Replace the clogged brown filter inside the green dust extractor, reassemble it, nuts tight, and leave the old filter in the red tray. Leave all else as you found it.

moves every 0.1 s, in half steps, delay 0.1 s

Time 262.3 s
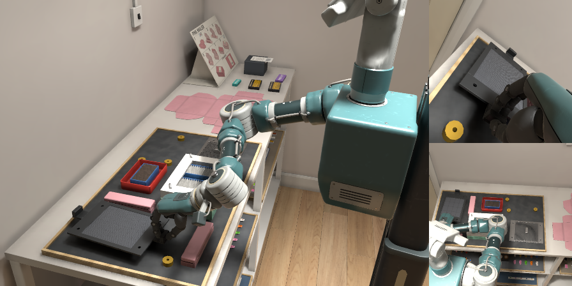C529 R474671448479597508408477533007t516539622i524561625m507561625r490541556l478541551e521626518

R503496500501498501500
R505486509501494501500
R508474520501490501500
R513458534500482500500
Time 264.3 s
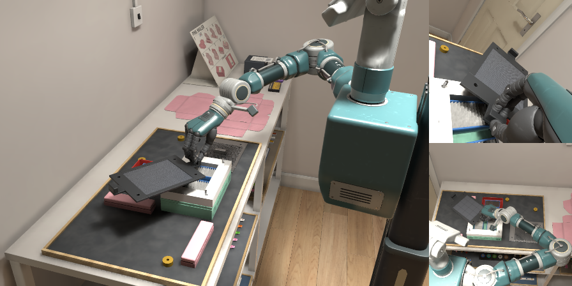C529 R492650509481597482430474433007t516539623i523561625m507560625r490543556l478542551e588597573

R521500566500460500500
R523498574499458501500e513538499
R523498571499460501500
R521500563499464501500
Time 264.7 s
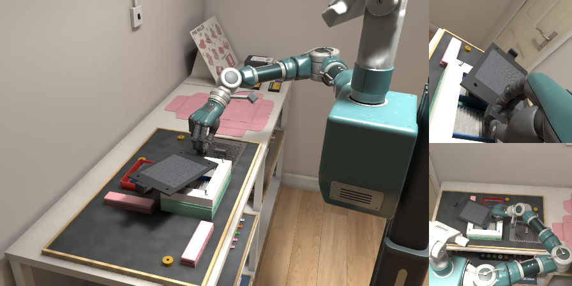C529 R496650524486596477452473417007t516539623i523561625m507560625r490543556l478542551e591604573

R514502550499468501500
R512508541500474500500
R509514530500482500500t501513495i499490497m499489494
R507514519500488500500
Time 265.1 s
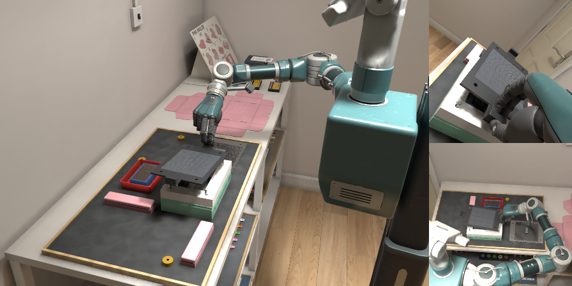C529 R499651536490596473471472409007t516539623i523561625m507560625r490543556l478542551e588606572

R505510509
R503506500
R501504499
hold
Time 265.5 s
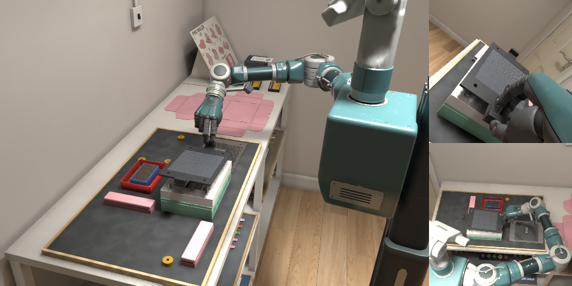C529 R500653538491596473474472408007t516539623i523561625m506560625r490543556l478542551e587606572

R500500497500498500500
R502498496
R502498496500500500500
hold
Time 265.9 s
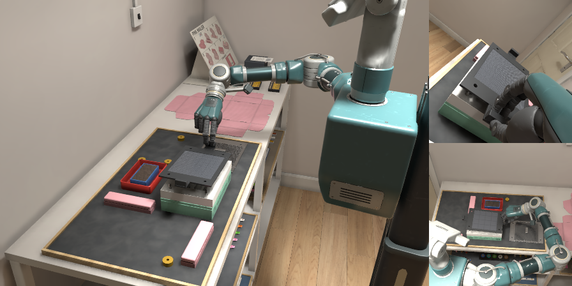C529 R500654538492596473475472407007t516539623i523561625m506560625r490543556l478542551e587607572

R499502496502498496500
R497506494504496493500
R499506493
R502506496
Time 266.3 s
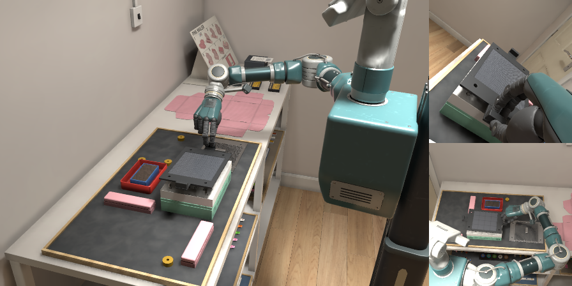C529 R500655537495597475476474407007t516539623i523561625m506560625r490543556l478542551e585607572

R503506497
R501506499
hold
R500502497
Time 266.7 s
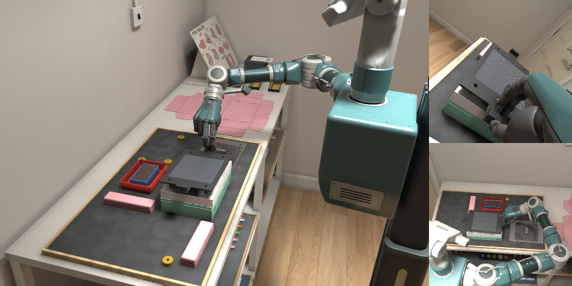C529 R500656537495597475476475406007t516539623i523561625m506560625r490543556l478542551e585607572

hold
hold
hold
hold
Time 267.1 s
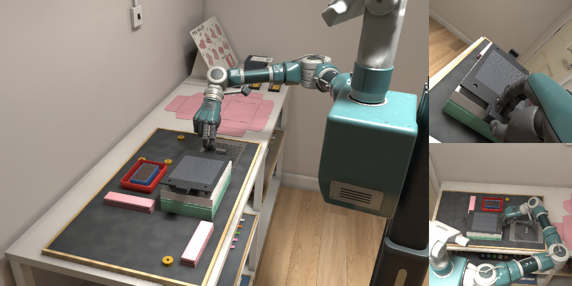C529 R500657537495597475476475406007t516539623i523561625m506560625r490543556l478542551e585607572

hold
R502498496
hold
hold
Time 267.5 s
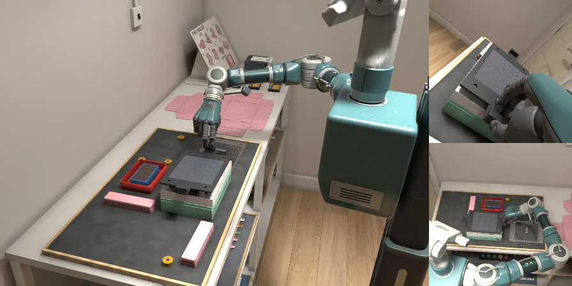C529 R500657537495597475476475406007t516538623i523560625m506560625r490543556l478542551e585607572

R502502496
R502504496
hold
R502500496501500499500
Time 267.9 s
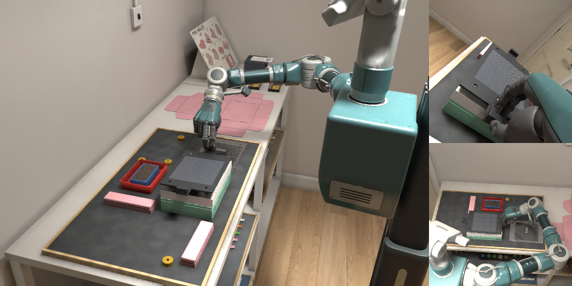C529 R500657537495597475476475406007t516538623i523560625m506560625r490543556l478542551e585607572

R500498494504500499500
R500498494506500500500
hold
hold
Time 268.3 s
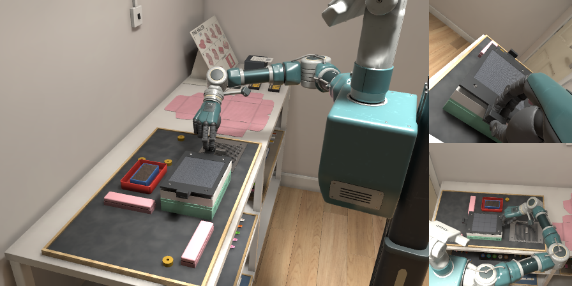C529 R500657537496597478476477406007t516538623i523560625m506560625r490543556l478542551e584607572

R502498496504500499500
R502500496507500499500t500513496
R500502494511500497500
R500504494516500496500e492488500
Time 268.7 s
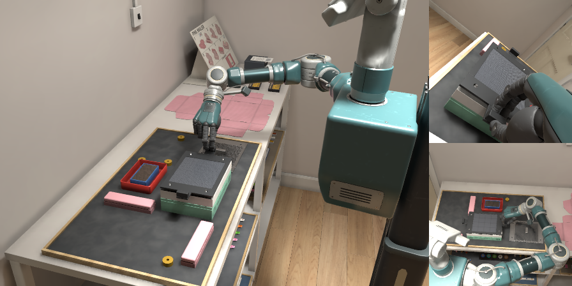C529 R500658537496598482475482405007t516538623i523560625m506560624r490543556l478542551e584606572

R499502493517500498500
R500502494517500498500
R500504494514500498500t500515495m499490496
R500502494513500499500
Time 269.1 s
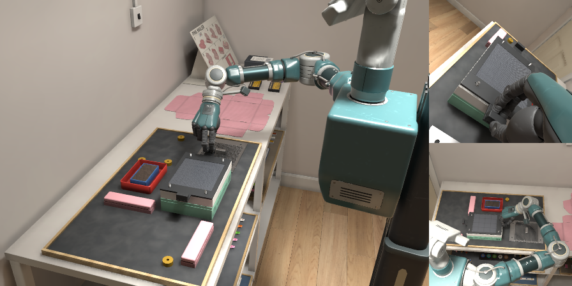C529 R500659536499600494475494403007t515537624i523559625m506559624r490543556l478542551e582604572

R502500496508500500500
R502502496504500499500
Rt501516494i499493497m500492496
hold
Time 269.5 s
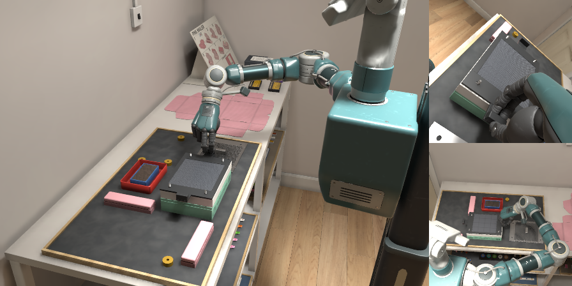C529 R500659536500600500475500403007t515537624i523559625m505558624r490543556l478542551e582603572

hold
Rt500508497i500496499m500496498
Rt500499500i500499500m499500500
Rt500499500i500501500m500501500
Rt500499500i500502500m500502500
R501500499t500498500i500502500m500502500
Rt500498500i500503500m500503500
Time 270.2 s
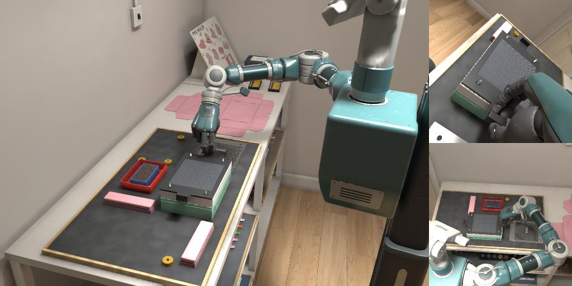C529 R500659536500600500475500403011t515534624i523561625m506560624r490543556l478542551e582603572

Rt500497500i500503500
hold
Rt500497500m500501500r500499502l500500503
Rm501501501r500498506l501498505
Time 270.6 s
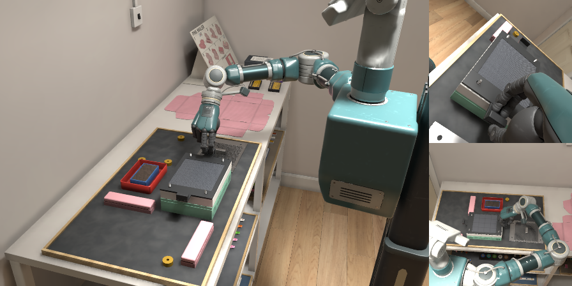C529 R500659536500600500475500403017t515532624i523564625m505563624r490543556l478542551e582603572

R501492499i500500501m501502501r500499504l501498506
R501482499r500497504
R500472497t500496500i500504500m500504500r500498504
R501468499l500500502
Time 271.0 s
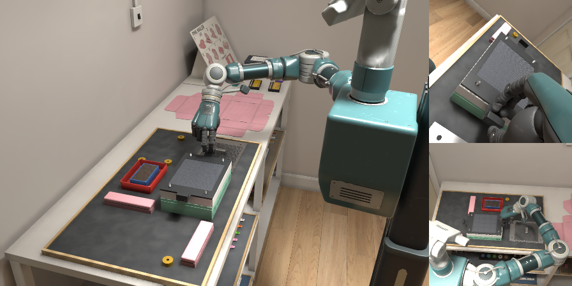C529 R500657536500600500475500403020t515530624i523564626m506565625r490540562l479540557e582603572

R505466511i500503500
R512468536501502499500r500501502
R518490557500504500500l500499501e523492503
R522522570500504500500e525498504
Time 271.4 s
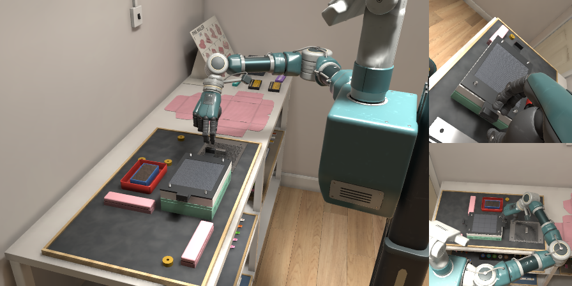C529 R502651544500600500474500404026t515526624i523568625m506568625r490540565l478540559e585600572

R523548577l501499501
R522558576500504500500l501500500
R521558569
R517552556
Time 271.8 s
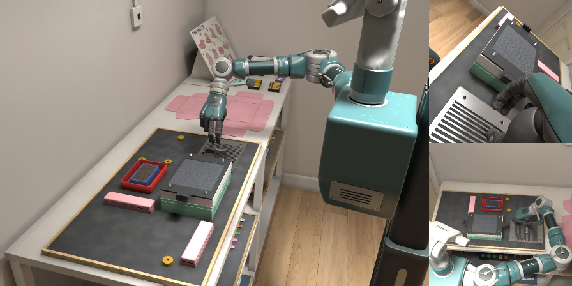C529 R507663561500600499471499404027t515526624i523568625m506568625r490540566l479539560e589604573

R512544539503502500500
R508534523
R505522511
hold
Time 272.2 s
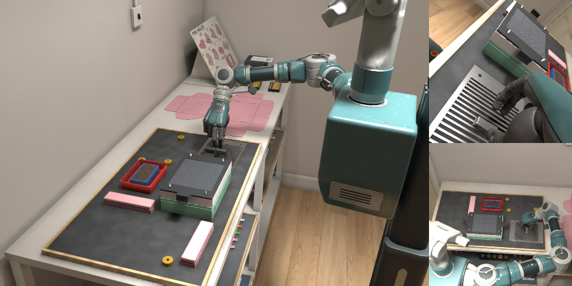C529 R509671567500600500470500405027t515526624i523568625m506568625r490540566l479539560e589606572

hold
R500498497
hold
R500504497
R500510497
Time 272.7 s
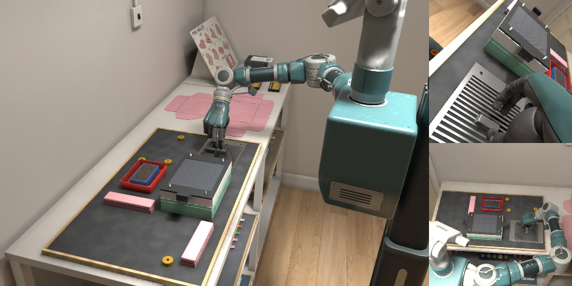C529 R509671567500600500470500405027t515526624i523568625m506568625r490540566l479539560e589607572

R500518497
R501522499500502500500
R503522497i500499500
R502518496t501506499i500497499m500497499r500500499l500500499
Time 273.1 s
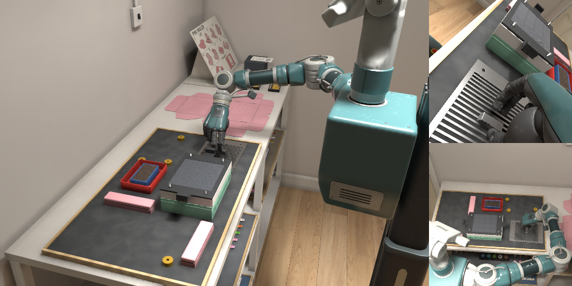C529 R508675568500600500470500405027t515526624i523568625m506568625r490540566l479539560e588608572

R500510497t500501500i500498500m500498500r500500501l500499500
R500504497t501504499i500498499m500498499r500501500l500500499
Rt501511497i499494498m500495498r500501498l500500498
Rt500499500i501500500m500499500r500501500l500501500
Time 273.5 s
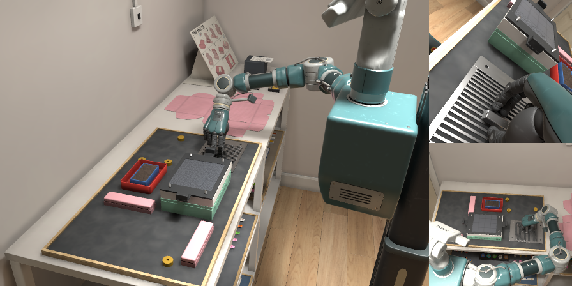C529 R508678567500600500469500405020t515530623i523565625m506565624r490540566l479539559e588609572

Rt500503500i500499500m500498500r500500499l501500500
Rt501508498i500497500m500496499r500500497l500501498
Rt502518494i499491498m500491497r500500497l501500497
Ri499492498r500500497
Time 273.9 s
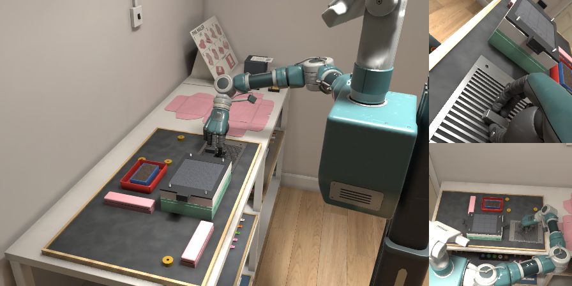C529 R508678567500600500469500405011t516535622i523561624m506561624r490541563l479540557e588609572

Rt501515495i499492498m499492498r500500497l501501498
Rt501515495i499492498l500500498
R501494499t501516494m499492497r500500497l500500498
R501488499t502517494i499491497m500491496r500501497l500500498e500492500
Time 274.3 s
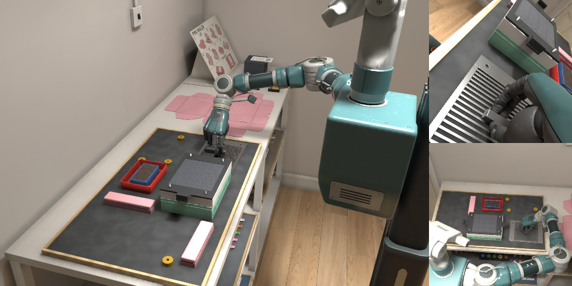C529 R509677567500600500470500405009t516536623i523560625m506560624r490541560l479540554e588609572

R500478497l500501498e499486501
R500468497
R501470499i498490497r500501498l500501499
R501482499
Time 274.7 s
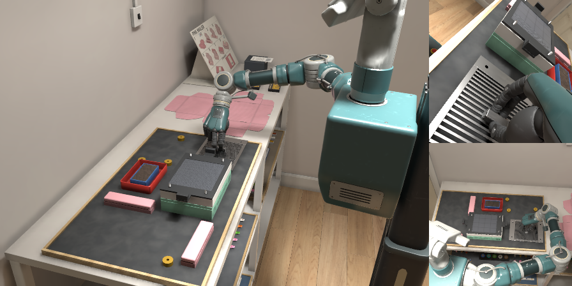C529 R508674567500600500470500405009t516536623i524560625m506560624r490542558l478541552e588607572

hold
hold
R502482496
R502464496
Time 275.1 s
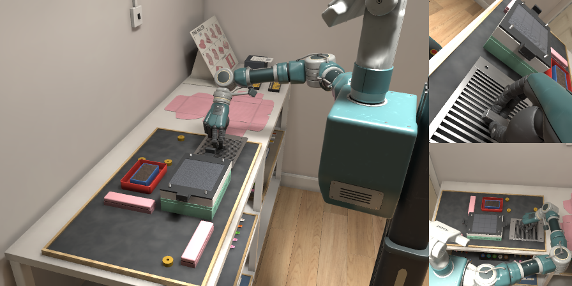C529 R508672567500600500469500405009t516536623i523560625m506560624r490542556l478541552e589606572

R501442499
R502426496
R496416482
R490414463
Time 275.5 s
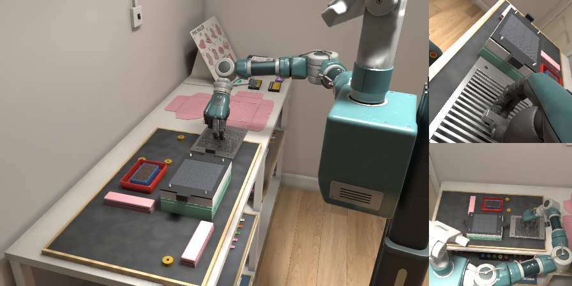C529 R508658567500600500469500405009t516536623i523560625m506560624r490542556l478541552e590602573

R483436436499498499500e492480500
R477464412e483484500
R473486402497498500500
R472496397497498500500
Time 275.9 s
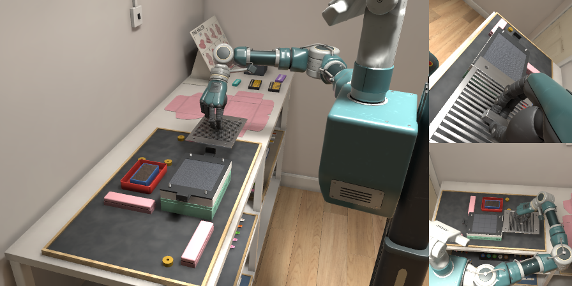C529 R504647552500600500470500404009t516536623i523560625m506560624r490542556l478541552e587599573

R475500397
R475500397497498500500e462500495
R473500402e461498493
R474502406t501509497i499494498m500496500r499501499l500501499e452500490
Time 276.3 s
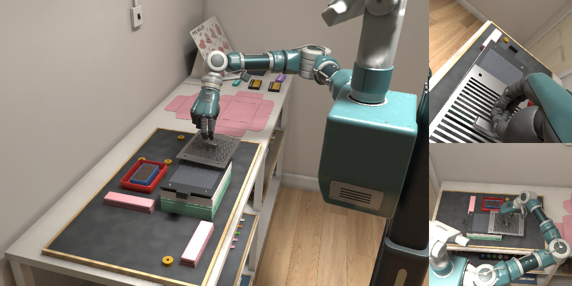C529 R498647530501600498472498404000t516546620i523555623m506553621r490542556l478541552e578599571

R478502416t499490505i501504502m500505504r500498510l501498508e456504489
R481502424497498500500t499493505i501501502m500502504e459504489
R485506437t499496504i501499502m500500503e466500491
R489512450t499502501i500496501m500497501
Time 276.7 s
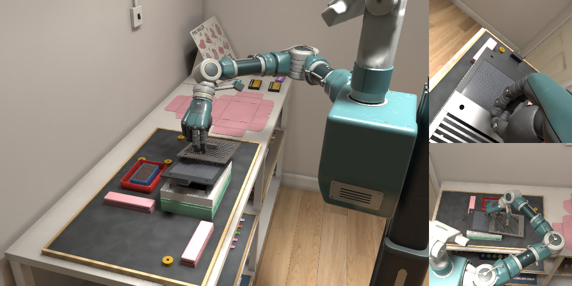C529 R493648513502600497473497404002t515539624i524557625m506556625r490540565l479539559e569599569

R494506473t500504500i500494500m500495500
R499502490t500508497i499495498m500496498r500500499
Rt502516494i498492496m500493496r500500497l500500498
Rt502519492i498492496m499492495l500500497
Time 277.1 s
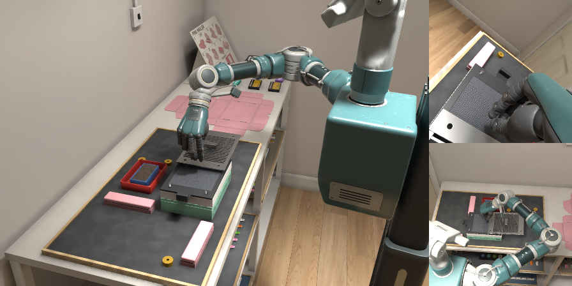C529 R492649508501600496473497404000t515543624i523552625m506552625r490540566l479539559e567599568

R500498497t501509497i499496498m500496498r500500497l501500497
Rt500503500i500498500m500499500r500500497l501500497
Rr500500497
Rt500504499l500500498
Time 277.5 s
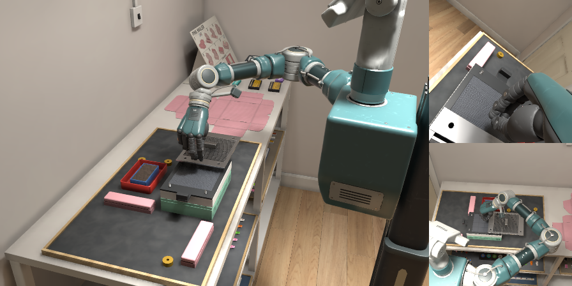C529 R492649508501600496473497404000t515544624i524552626m507552625r490540562l479539556e567599568

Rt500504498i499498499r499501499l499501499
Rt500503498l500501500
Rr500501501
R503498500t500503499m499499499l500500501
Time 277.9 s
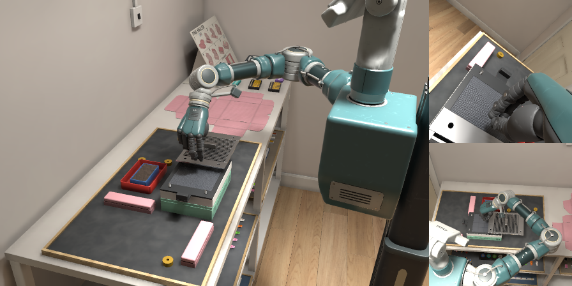C529 R492649508501600496473497404000t515544624i524552626m507552625r490541560l479540554e567599568

R505492509t500496500i500504500m500505500r500500502l500500502
R509486521503500500500t500487501i501513501m500513501r500500502l501498503
R512486539504500502500t500482500i501515500m500516500l501498503
R518488554504502502500t500485500i500513500m500512500r500500502l500499503
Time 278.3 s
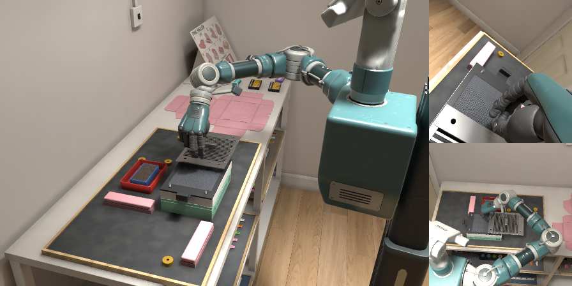C529 R493648511501600497473498404002t515540624i524556626m506557625r490541562l479540556e569599569

R523488571507502502500t500491500r500500502
R525490579508502500500
R522496570507500502500m500501500r500500502
R518502554506500500500r500499501
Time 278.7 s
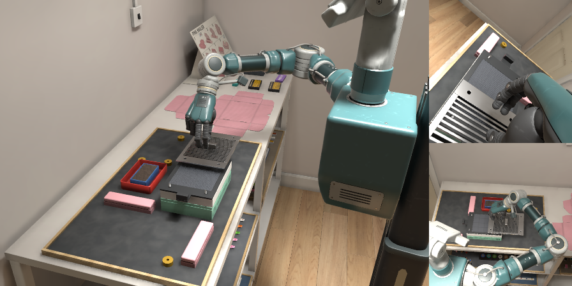C529 R498646528500600502471502404030t515524624i524569626m506569625r490541565l479539559e580599571

R512510536r500499501e518496505
R507514519503500500500e511496503
R504508507
hold
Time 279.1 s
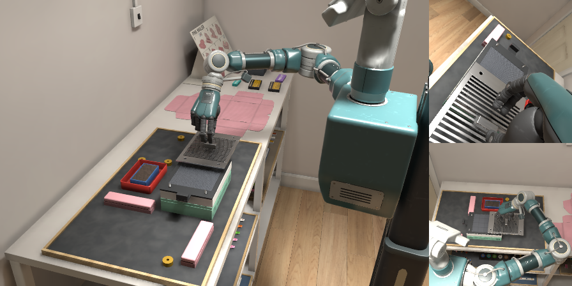C529 R500648535499600504472504404030t515524625i524569626m506569625r490540566l479539559e583598572

hold
R500506497496500498500t500502500i500498500m500499500
R500514500493498498500t500504499m500498499
R501522499t501510498i500495499m500496499r500500498l500501498
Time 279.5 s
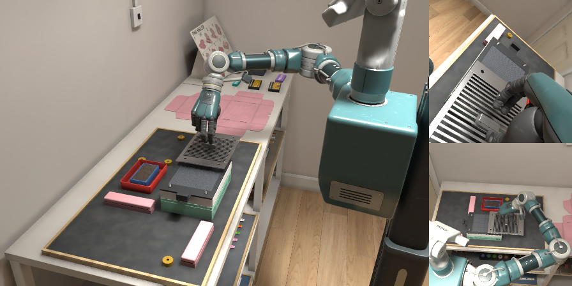C529 R500649535500600502472502404029t515525625i524569626m506569625r490540566l479539559e582599572

R500522497499500499500t500503500i500497500m500498500r499500500l501500500
R502518496t500501500
R500514497t500506499i499496499m500497499r500500499l500500499
Rt500501500i500499500m500499500r500500501l500500501
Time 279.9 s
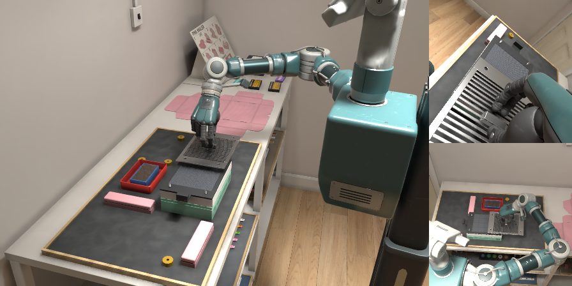C529 R500653535501600501472501404021t515530624i524565625m506567625r490540566l479539559e582601572

R501502499t500498500i500501500
Rt499495501i501500501m500499501
Ri500496501m500496501
Ri500495500
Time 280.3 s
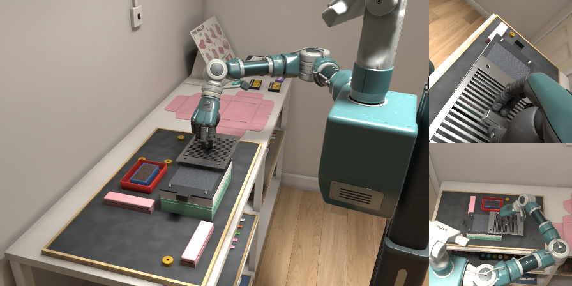C529 R500654536501600501472501404020t515530624i524564625m506565625r490540566l479539560e582601572

Ri500493499m500495500
Ri500493499m500494499
Ri500499500m500494500
Rm500495500
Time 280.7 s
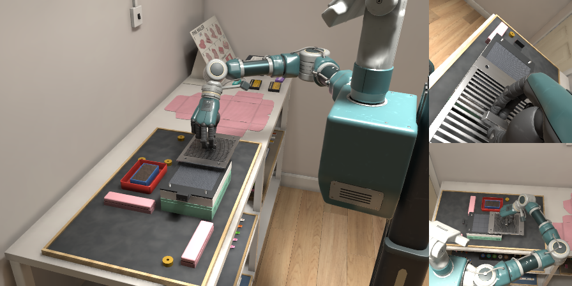C529 R500654536501600501472501404014t515528624i524557625m506558625r490540566l479539560e582601572

Rm500495500
Rt501505499i499497499m500498499r500500499l500500499
Rt501514497i499492498m500495497r500500497l500500498
Rt502522493i498489496m499492495l501500497
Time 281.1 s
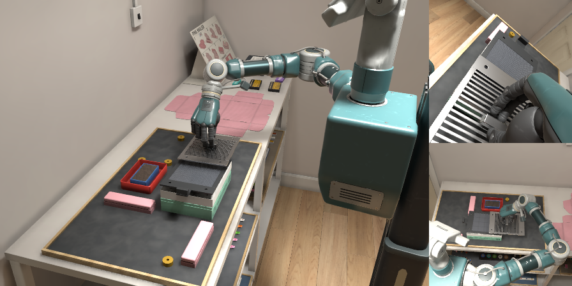C529 R500654536501600501472501404012t515528624i523557625m506555626r490540566l478539560e582601572

Rt502522493i498490496m499489494r500500497
R502498496t502522493i498489496m499488494r500500497l501501497
R502492496r500500497
R500484497r500500497l501500498
